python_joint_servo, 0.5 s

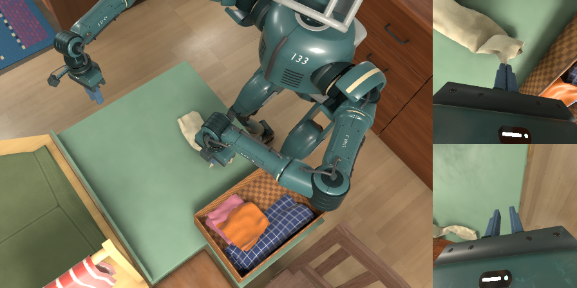R joints 99 40 -100 60 -68 85 4, 587 -281 100, 0 26 -97, 25 -93 -25, 20. L joints 104 30 -101 107 101 -82 -95, 415 85 81, -1 -1 -100, -18 98 -1, 2. Torso joints 247. Base. Camera 734 437 1212, -28 -31 -91, -79 61 4
right.servo_j([1.729, 0.699, -1.741, 1.039, -1.184, 1.491, 0.064])
right.gripper.move(0.020)
left.servo_j([1.813, 0.529, -1.769, 1.870, 1.758, -1.436, -1.652])
left.gripper.move(0.002)
torso.move(0.247)
base.move(0.000, 0.000, 0.000)

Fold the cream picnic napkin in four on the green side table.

left.servo_j([1.830, 0.511, -1.748, 1.855, 1.784, -1.458, -1.644])
left.gripper.move(0.000)
